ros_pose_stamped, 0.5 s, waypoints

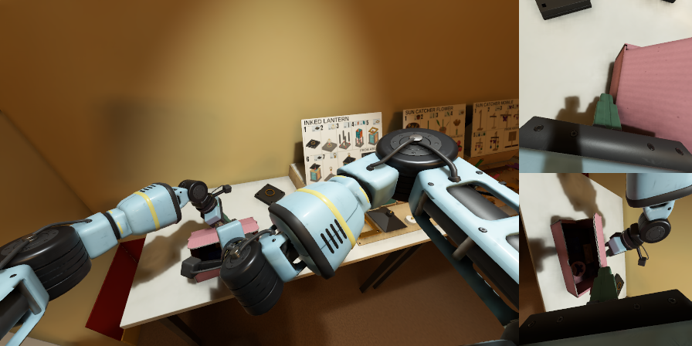R 429 43 979, 72 27 -64, 60 22 77, 0. L 598 60 817, 4 -43 -90, -99 -16 3, 0. Base. Camera 171 -11 1380, 79 -9 -61, -12 -99 0
right_pose: {position: {x: 0.4286, y: 0.0431, z: 0.9792}, orientation: {x: 0.518, y: 0.743, z: 0.350, w: 0.240}}
right_gripper: {position: 0.0000}
left_pose: {position: {x: 0.5976, y: 0.0605, z: 0.8173}, orientation: {x: 0.743, y: -0.631, z: 0.159, w: 0.155}}
left_gripper: {position: 0.0000}
base: {forward: 0.0000, left: 0.0000, turn_left: 0.000}

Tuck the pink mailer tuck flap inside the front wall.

right_pose: {position: {x: 0.4132, y: 0.0408, z: 0.9173}, orientation: {x: 0.504, y: 0.723, z: 0.390, w: 0.265}}
left_pose: {position: {x: 0.5955, y: 0.0587, z: 0.8158}, orientation: {x: 0.744, y: -0.631, z: 0.160, w: 0.153}}
base: {forward: -0.0001, left: 0.0001, turn_left: 0.000}
